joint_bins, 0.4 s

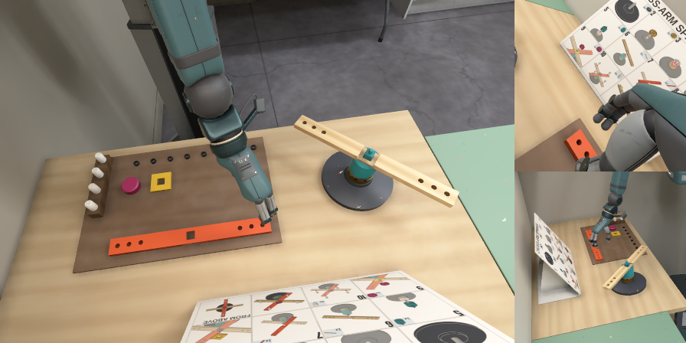R joints -34 63 97 -17 2, 539 348 94, -1 2 -100, 84 54 0, 52, tips 15 14 124, 24 80 125, 6 81 125. Torso joints 820. Base. Camera 774 392 605, -51 -9 -86, -9 99 -5

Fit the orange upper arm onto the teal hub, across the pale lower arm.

160 134 134 115 129 139 128 128 128 128 128 128 128 128 128 128 128 128 128
